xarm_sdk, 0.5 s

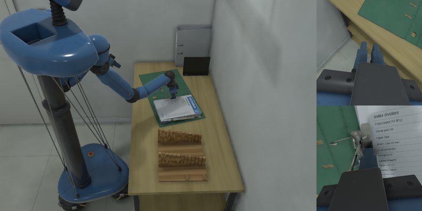R 636 -287 837, 24 -1 -97, -51 -85 -12, 0. L 470 133 1000, 67 -14 -73, -21 -98 -1, 13. Base. Camera -586 -1259 2155, 54 50 -67, 68 -73 1
right.set_servo_cartesian([636.3, -286.6, 837.4, -172.9, -12.2, -32.4])
right.set_gripper_position(0)
left.set_servo_cartesian([470.3, 132.5, 999.7, -179.4, -43.1, -12.4])
left.set_gripper_position(117)
base.move(0.0, 0.0, 0.0)

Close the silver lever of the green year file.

right.set_servo_cartesian([633.7, -285.1, 842.0, -172.9, -12.0, -32.3])
left.set_servo_cartesian([469.5, 133.1, 1000.2, -179.4, -43.2, -12.4])
base.move(-0.2, 0.1, 0.0)
